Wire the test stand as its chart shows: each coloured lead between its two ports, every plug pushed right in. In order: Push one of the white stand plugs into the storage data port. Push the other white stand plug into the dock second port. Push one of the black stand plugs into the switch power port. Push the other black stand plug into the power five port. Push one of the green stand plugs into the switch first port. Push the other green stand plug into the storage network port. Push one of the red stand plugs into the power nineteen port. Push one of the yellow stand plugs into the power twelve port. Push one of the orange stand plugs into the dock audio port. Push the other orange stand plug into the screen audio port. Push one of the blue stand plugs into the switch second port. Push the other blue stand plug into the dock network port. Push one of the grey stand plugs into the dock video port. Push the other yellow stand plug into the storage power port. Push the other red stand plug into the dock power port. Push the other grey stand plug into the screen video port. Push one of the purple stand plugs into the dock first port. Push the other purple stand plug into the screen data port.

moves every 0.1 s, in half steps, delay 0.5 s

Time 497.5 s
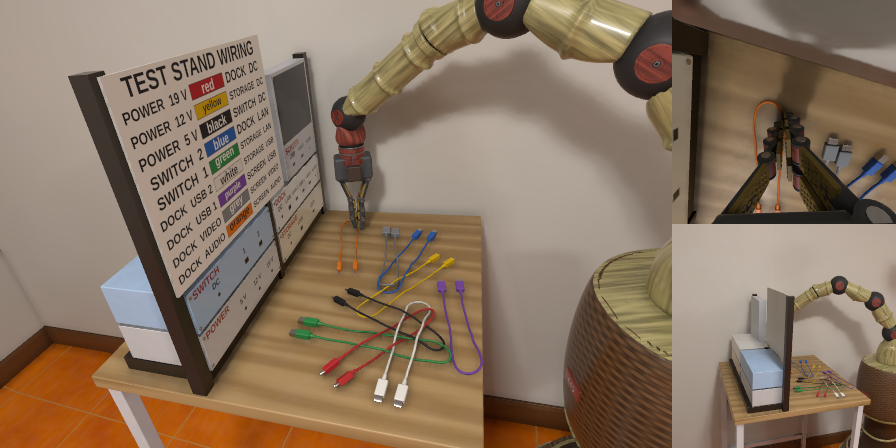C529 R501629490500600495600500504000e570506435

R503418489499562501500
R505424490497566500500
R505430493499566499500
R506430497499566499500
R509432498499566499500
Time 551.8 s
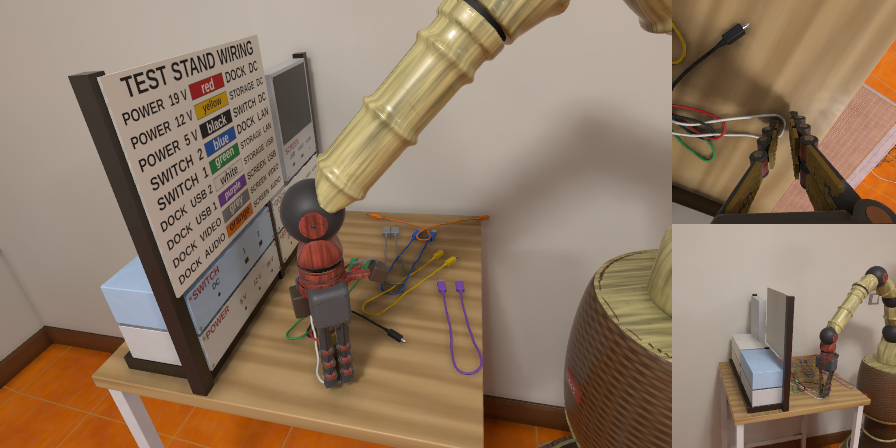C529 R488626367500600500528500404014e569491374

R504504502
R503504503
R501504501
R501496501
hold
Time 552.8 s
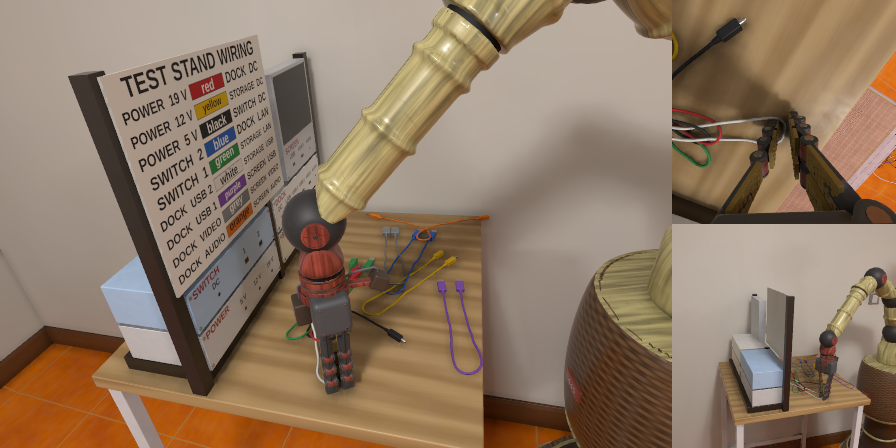C529 R488629367500600500528500404014e568492374

R501500501
hold
hold
hold
hold
R504496502
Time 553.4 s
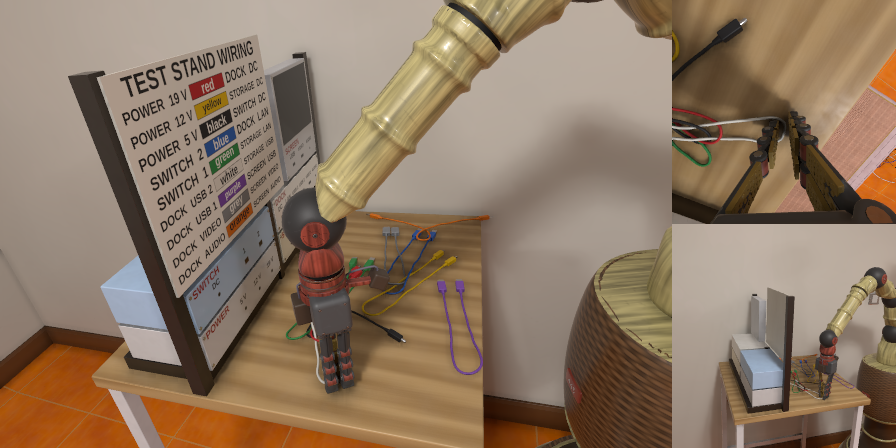C529 R488630367500600501528501404014e568492373

hold
hold
hold
R503492495
R506488486
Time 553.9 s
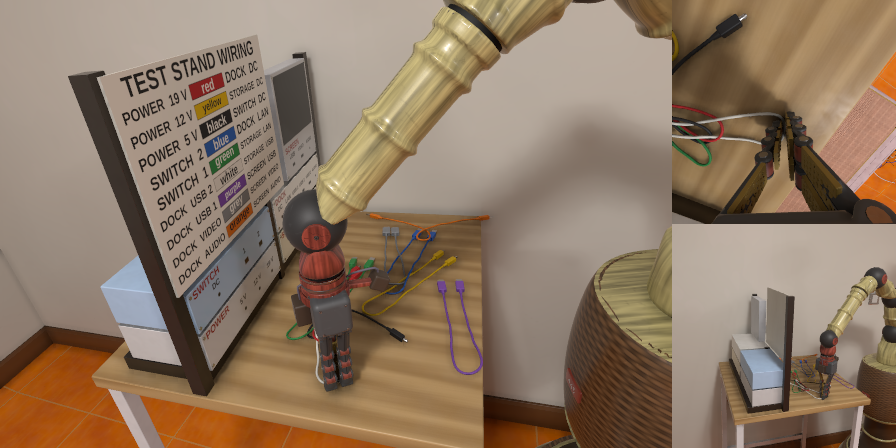C529 R488630367500600501528501404004e568492373

R510482478
R510478475
R511474474497500500500
R513474472
R514472471
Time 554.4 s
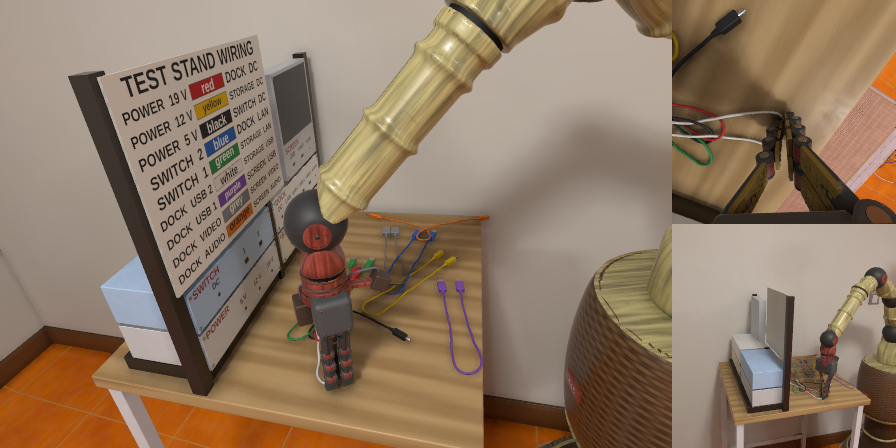C529 R488629366500600501528501404003e568491373

R513472472
R513472472
R511472474
R511474477
R511478482
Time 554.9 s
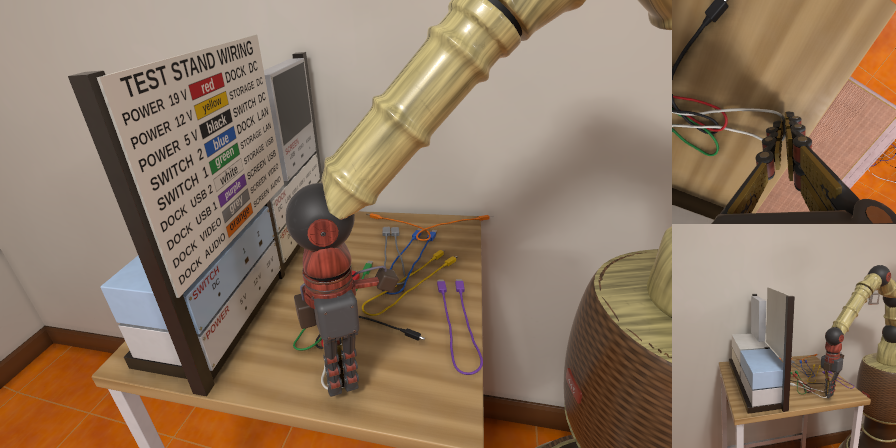C529 R490624359500600500528500404003e572488370

R508486491
hold
hold
hold
R506488497
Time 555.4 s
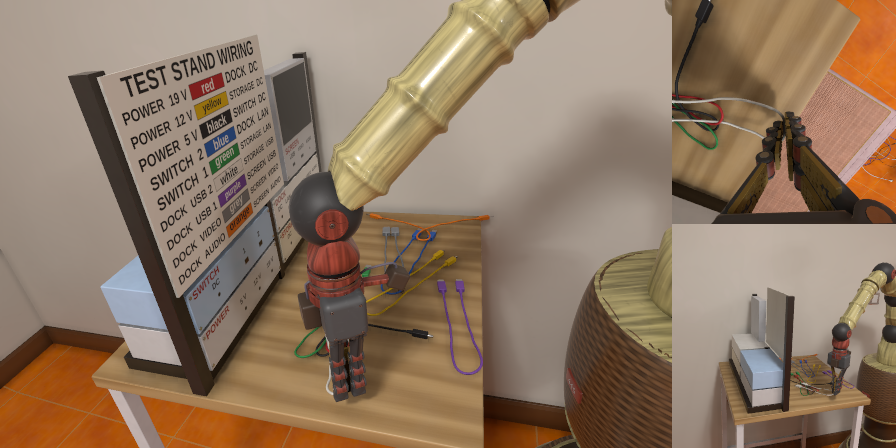C529 R493619352500600500528500404003e576486368

R512476492
R518464490
R522458488
R522452486
R522448486
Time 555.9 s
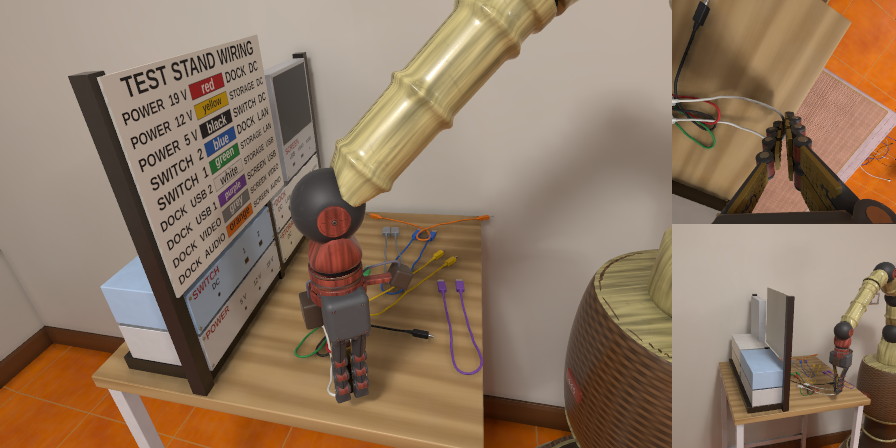C529 R493617351500600500528500404003e577485368

R522446488
R522444491
R522444491
R520444493
R520446493
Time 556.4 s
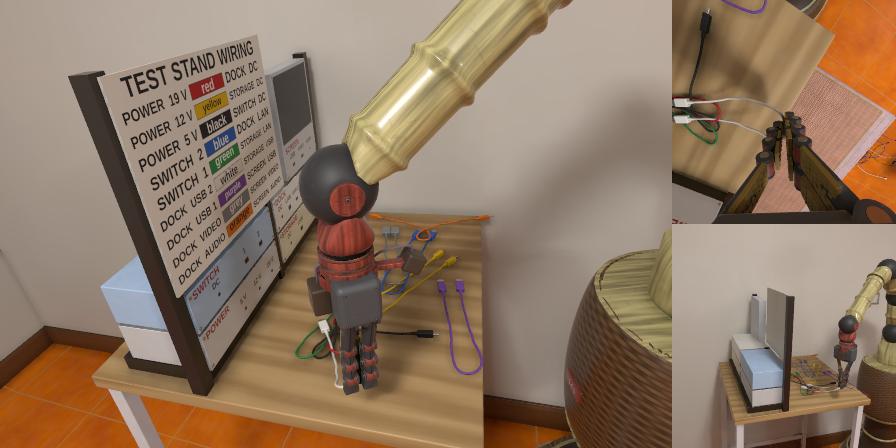C529 R498608347499600500528500404003e585480367

R519450494
R516458497
R514464498
R508478500
hold
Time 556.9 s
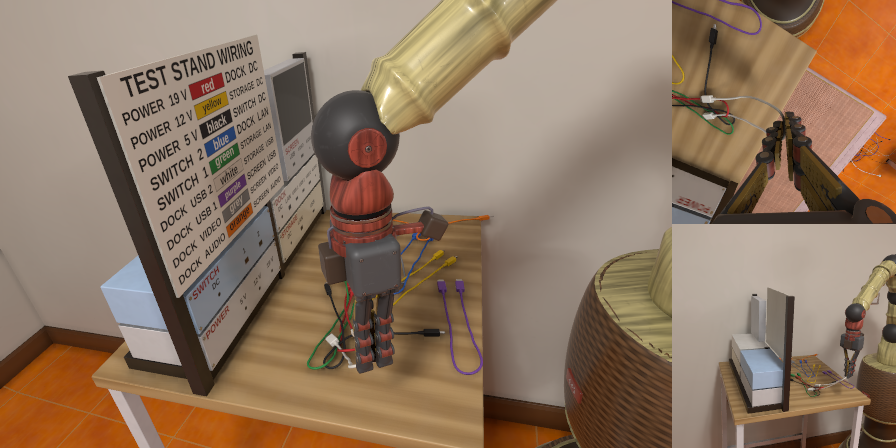C529 R502596345499600500528500404003e592475368

hold
hold
hold
R504494502
hold
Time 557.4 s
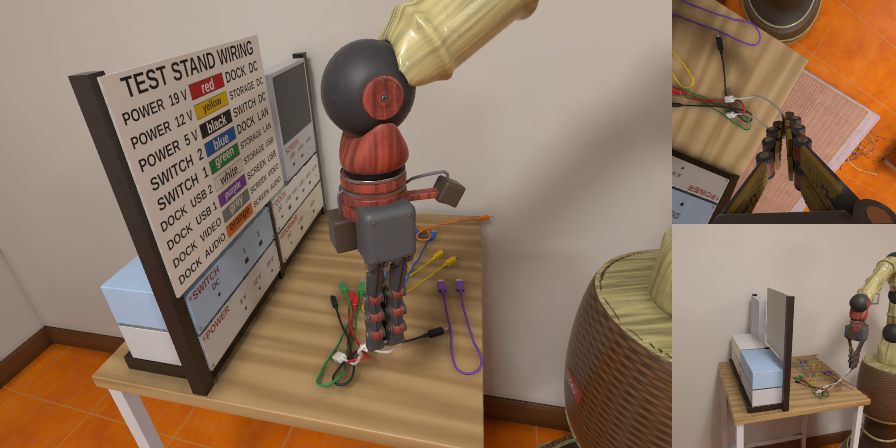C529 R506586344500600500528500404003e598472369

hold
R498488507
R496478514
R492464521
R490456525
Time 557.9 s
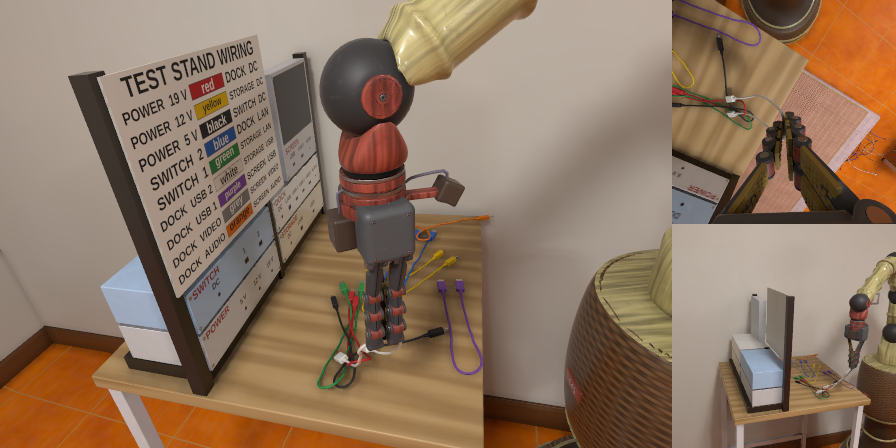C529 R506586344500600500528500404003e598472369

R488448529
R487442533
R485438535
R485438535
R487440533
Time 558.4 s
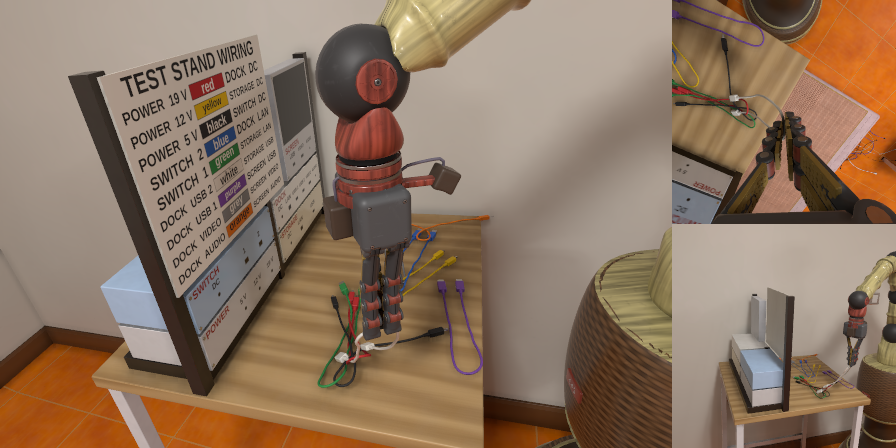C529 R504581346500600500528500404003e599471370

R487440530
R488446529
R489452526
R493460522
R495466518
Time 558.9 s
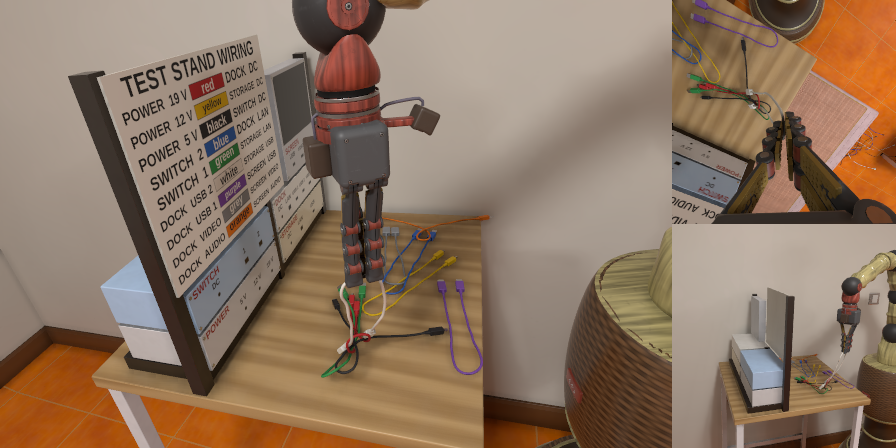C529 R501568354500600500528500404003e600470373

R498478510
R501492504500498500500
hold
hold
hold
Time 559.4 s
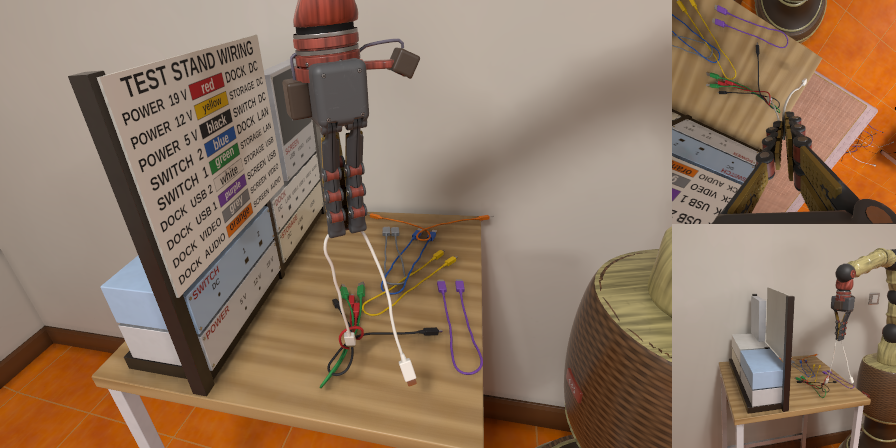C529 R497555361500600500528500404003e600469375

hold
hold
hold
hold
hold
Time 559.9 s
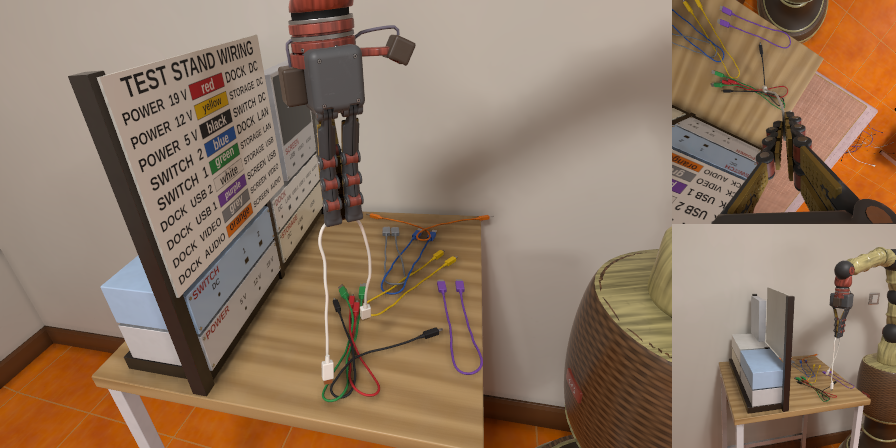C529 R496554362500600500529500404003e600469375

hold
hold
hold
hold
hold
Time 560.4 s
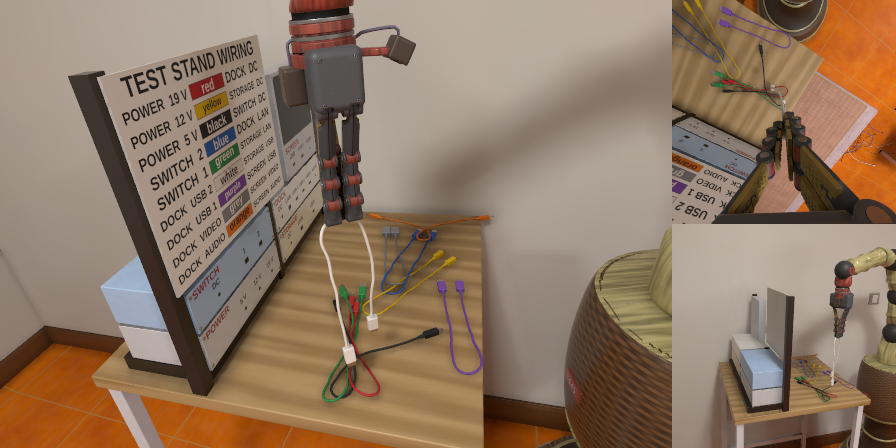C529 R496554362500600500528500404003e600469375

hold
hold
hold
hold
hold
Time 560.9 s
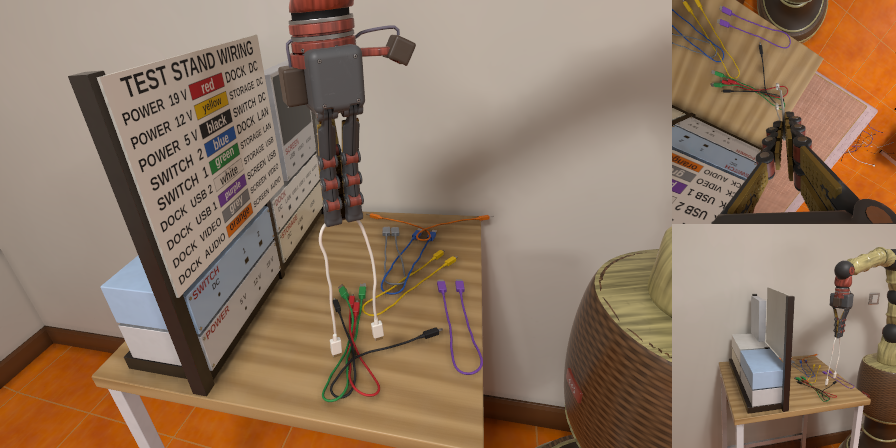C529 R496554362500600500528500404003e600469375

hold
hold
hold
hold
hold
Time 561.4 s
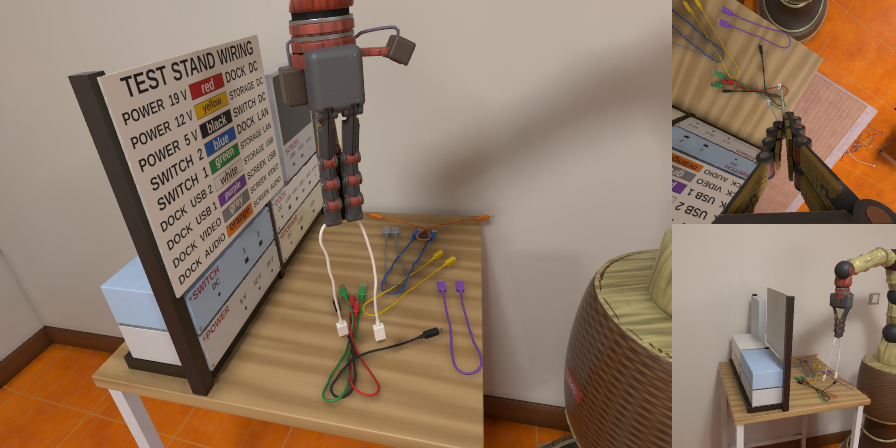C529 R496554362500600500528500404003e600469375

hold
hold
hold
hold
hold
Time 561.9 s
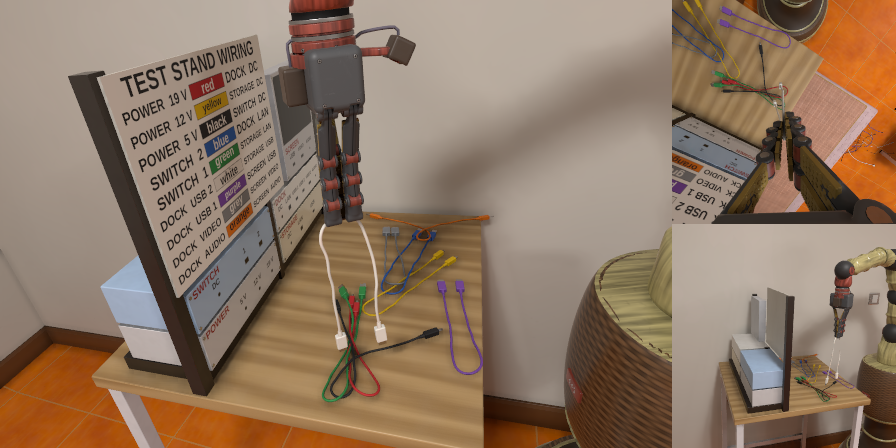C529 R496554362500600500528500404003e600469375

hold
hold
hold
hold
hold
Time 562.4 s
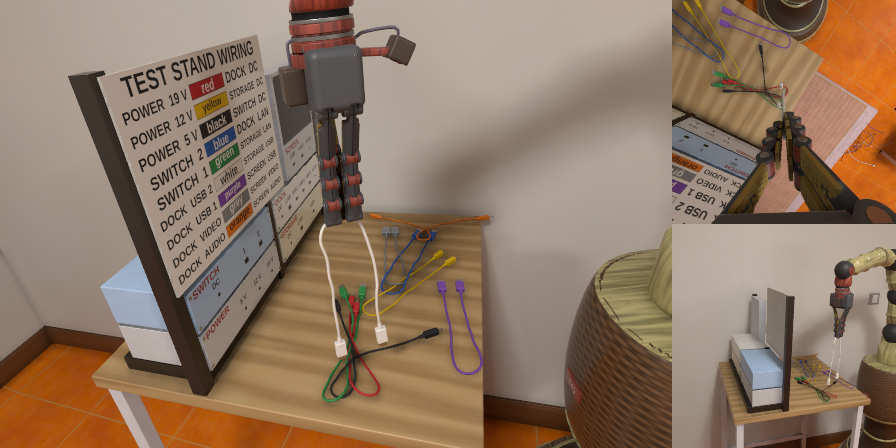C529 R496554362500600500528500404003e600469375

hold
hold
hold
hold
hold
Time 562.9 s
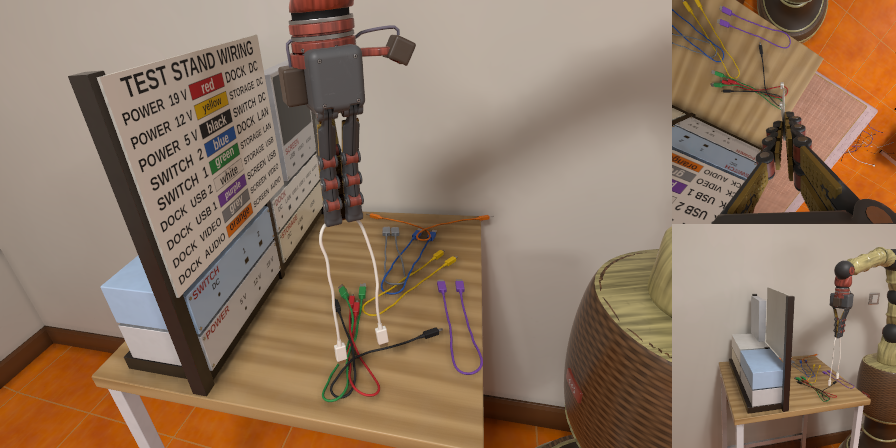C529 R496554362500600500528500404003e600469375

hold
hold
R502496517500502500500
R501496534500504500500
R500496554500508500500
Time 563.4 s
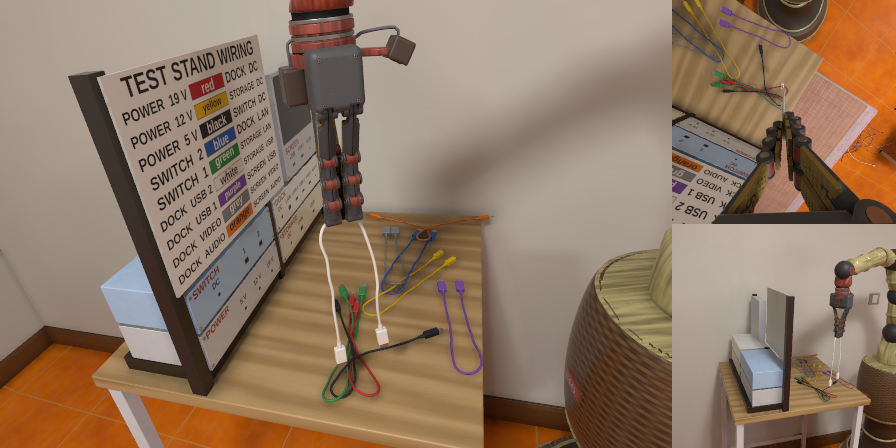C529 R496554362500600500528500404003e600469375

R497496569501510501500
R498496585500512503500
R497496596500516503500
R497496605501518501500
R495498606501520501500
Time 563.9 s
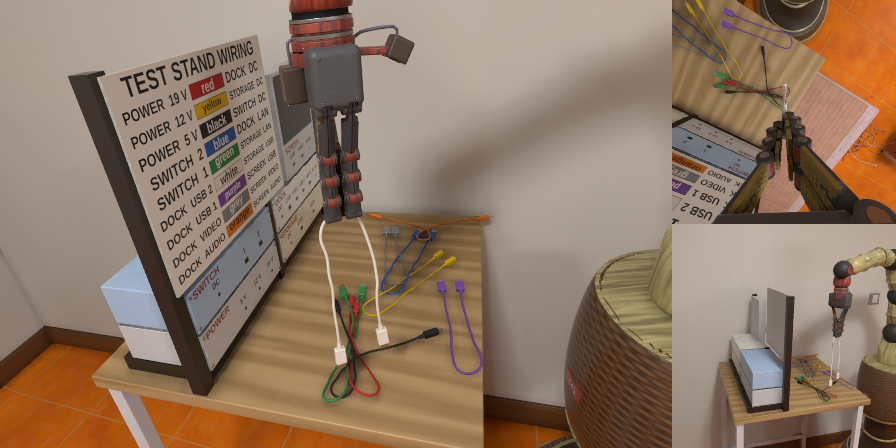C529 R496554366500600500527500404003e600469376

R495498606501522501500
R495496606501522501500
R497496605503522503500
R497498605503524503500
R498500606501524501500
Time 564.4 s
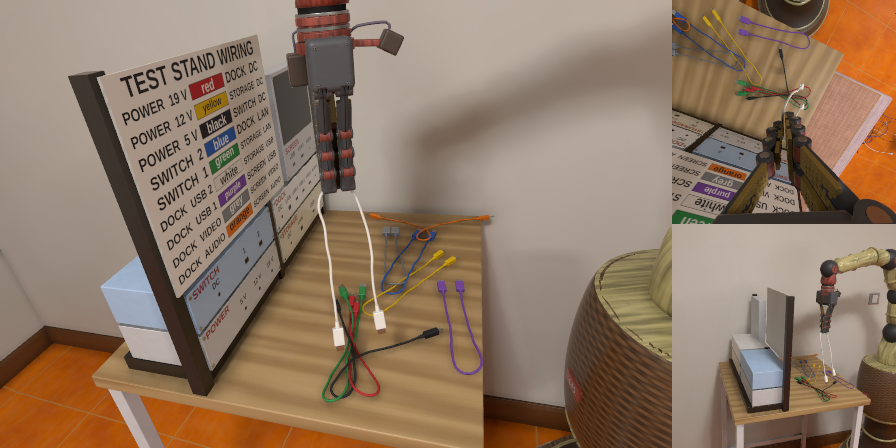C529 R495553389499600499513499401003e600469383

R498500606501524501500
R500502605501522501500
R500502602503522503500
R501506601503520503500
R502508598503518503500
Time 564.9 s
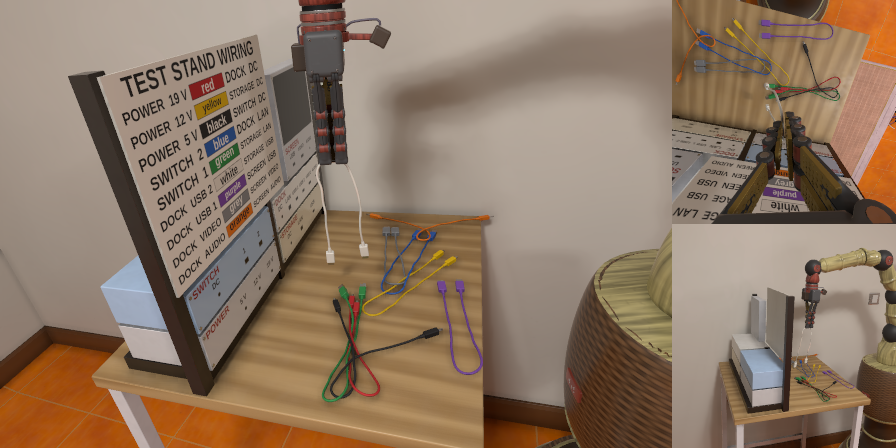C529 R494554413497600500495500400003e597470389

R503510591503516500500
R504508580503514500500
R503506564503510500500
R504504553501508501500
R504502537501506501500
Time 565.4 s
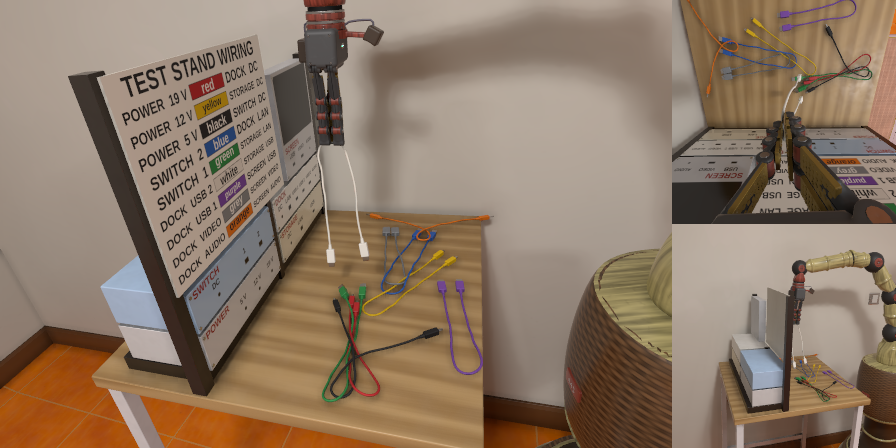C529 R493555440496600500475499403003e592473398

R504504526501504501500
R501514510
R500530497
R495546483
R492554470
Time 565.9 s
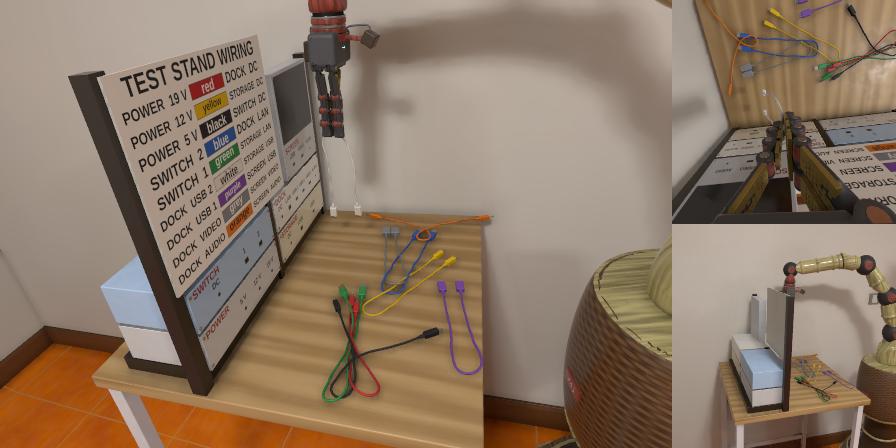C529 R494558462495600501464500407003e587478408

R483556451
R478554436
R473548425
R472544421
R472544421
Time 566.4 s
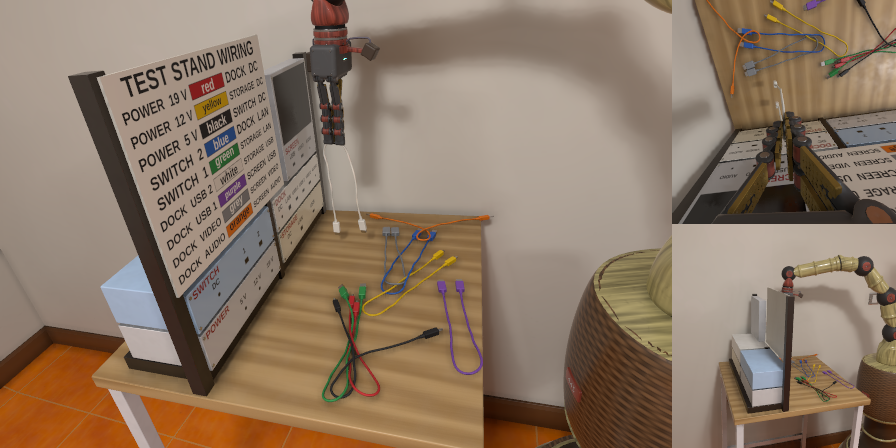C529 R493566462495600502463500407003e586479408

R470548422
R470552427
R471560432
R472564436
R475566439
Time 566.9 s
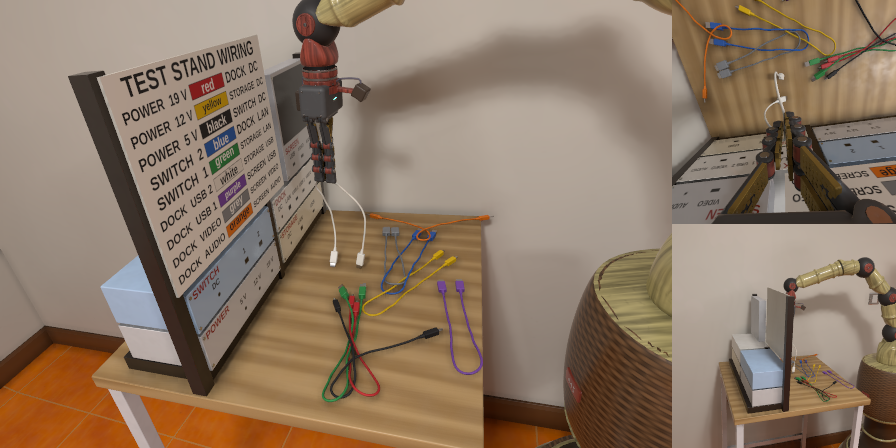C529 R487579447495600503463501407003e582480404

R479570444
R479572446
R479574452
R480574456
R484568464
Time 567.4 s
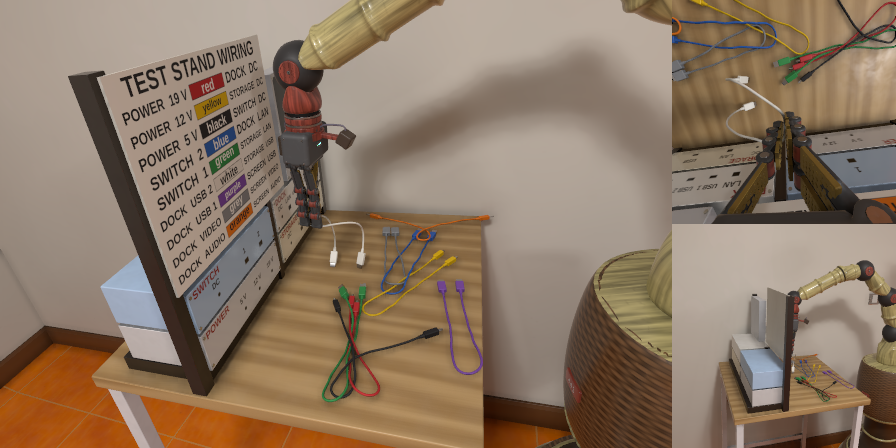C529 R478596427495600503463501407003e573486397

R487560471
R491550478
R494540484
R496530490
R499522493500502500500
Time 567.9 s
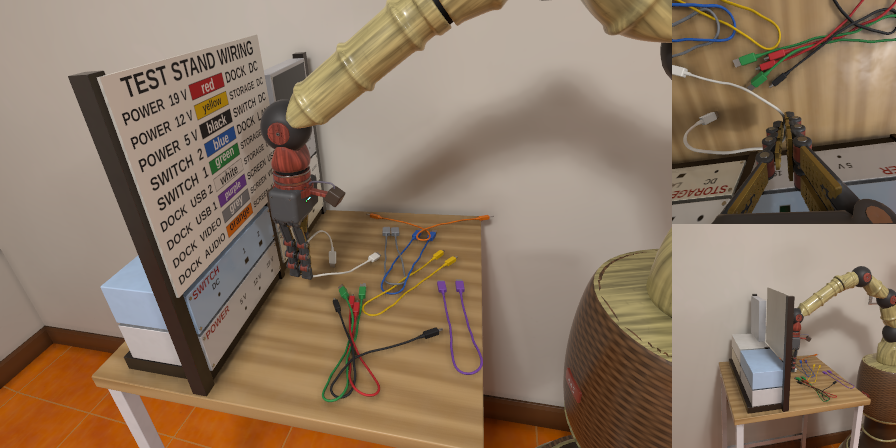C529 R472616414495600502463501407003e564494394

hold
hold
hold
hold
R501498501
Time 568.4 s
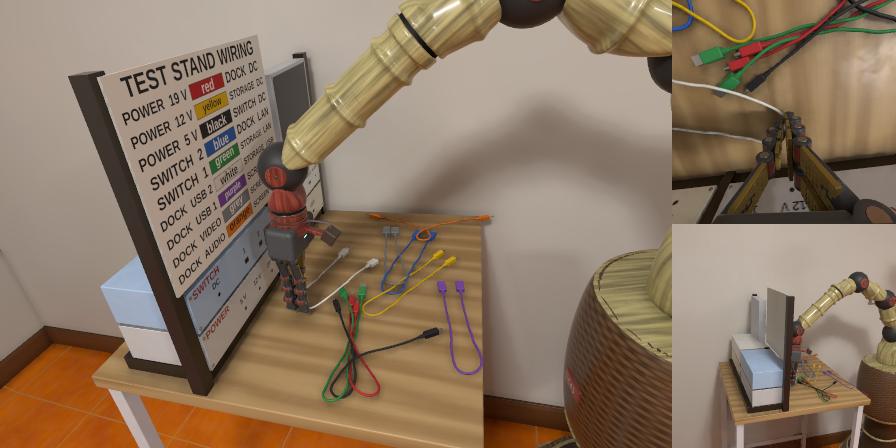C529 R470628409495600502463500407003e559499393

R501498501500500500511
R501500499499498501500
hold
hold
hold
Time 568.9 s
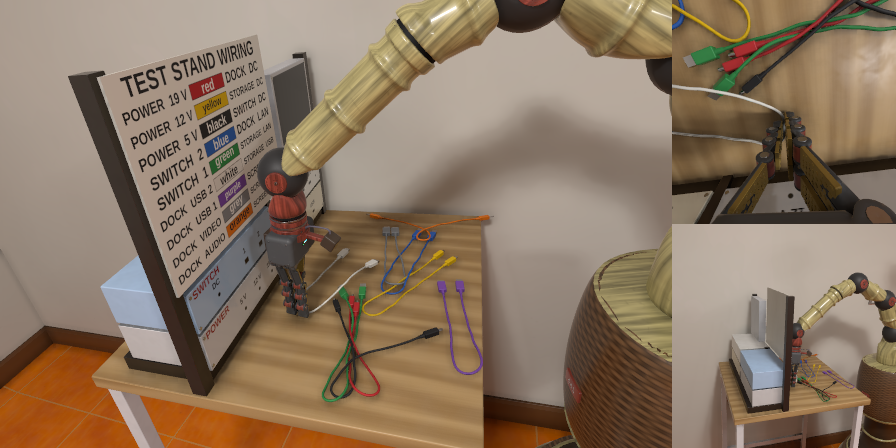C529 R469628409495600502462500407003e559500393

hold
hold
hold
R504476502500500500510
R509454508500502500500
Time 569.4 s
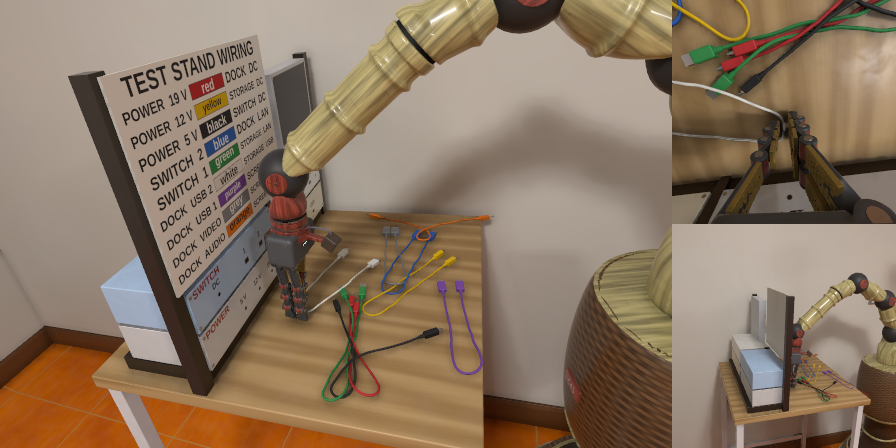C529 R469629409495600502463500407014e559500393

R523434523500510500500
R538430536501522501500
R548440545501546501500
R551454548503568503500
R552474550503580503500
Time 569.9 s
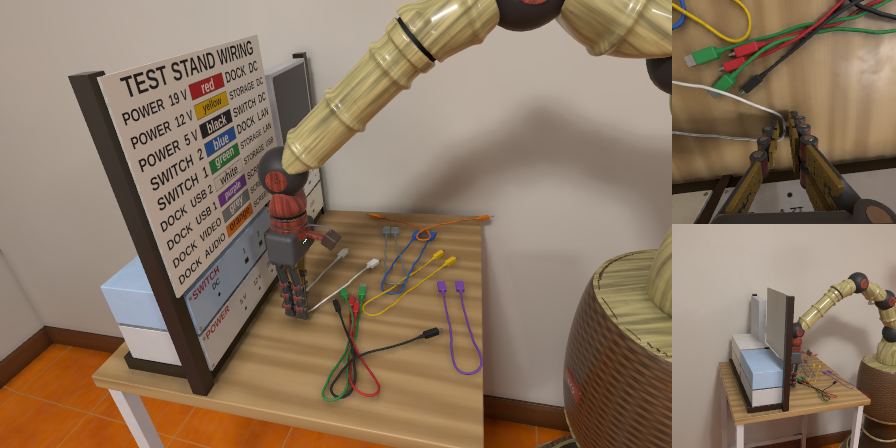C529 R470625409495600502463500407014e561498393

R550486547503582503500
R550498544504582502500
R546502542506584500500
R544506541506584500500
R544506544506582500500
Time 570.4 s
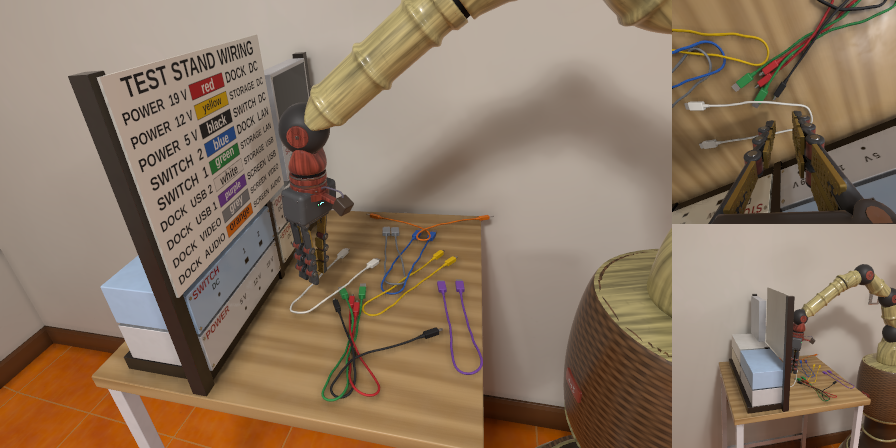C529 R480612419494600505431500428024e571489394

R546510545506580497500
R547510544504580496500
R543514542504572496500
R540518539504562499500
R535524533504550499500
